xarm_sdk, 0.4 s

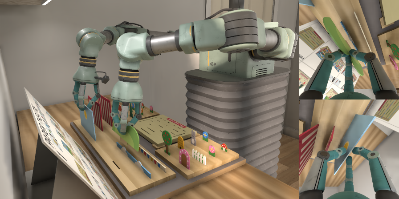R 670 -131 141, 21 0 -98, 98 0 21, 18, tips 0 -17 146, 15 9 147, -15 9 147. L 617 114 119, 17 -1 -99, -99 0 -17, 0, tips 0 9 147, 6 -5 146, -6 -5 146. Base. Camera 878 736 408, -47 -83 -28, -86 50 -4
right.set_servo_cartesian([669.5, -130.9, 141.2, 168.0, -0.1, 89.9])
right.set_gripper_position(110)
right.move_thumb(0.0, -17.3, 146.3)
right.move_index(14.8, 8.7, 146.5)
right.move_middle(-14.8, 8.6, 146.5)
left.set_servo_cartesian([617.5, 114.0, 119.4, -170.5, -0.3, -90.1])
left.set_gripper_position(0)
left.move_thumb(0.0, 9.1, 146.6)
left.move_index(5.8, -4.7, 145.9)
left.move_middle(-5.6, -4.6, 146.0)
base.move(0.0, 0.0, 0.0)

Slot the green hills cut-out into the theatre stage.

right.set_servo_cartesian([669.5, -131.4, 141.1, 168.0, -0.1, 89.9])
right.set_gripper_position(112)
right.move_index(14.8, 8.9, 146.7)
right.move_middle(-14.7, 8.9, 146.7)
left.set_servo_cartesian([535.4, 51.3, 115.7, -176.2, -0.2, -90.1])
left.set_gripper_position(9)
left.move_thumb(0.0, -5.3, 139.0)
left.move_index(-9.2, 5.4, 135.6)
left.move_middle(9.5, 5.4, 134.8)
base.move(0.0, -0.1, 0.0)
